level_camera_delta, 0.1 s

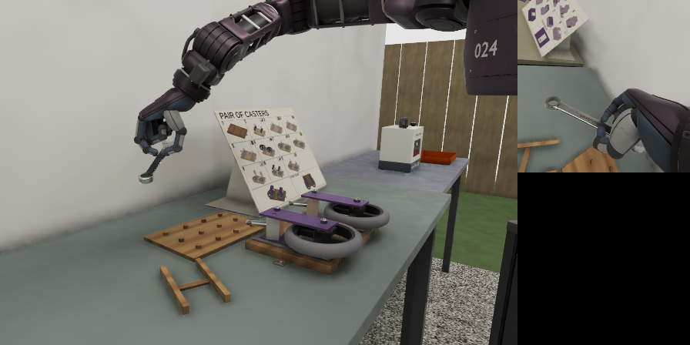R -166 101 598, 0 100 -3, -99 0 12, 4, tips 13 26 91, 15 47 93, 6 38 53, -8 36 47, -18 36 43. Base. Camera 307, 0 21 98, 100 -1 0

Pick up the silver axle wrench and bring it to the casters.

R500500501500500500497t501508496i501493496m500500500r500499501l500500500 B454460553
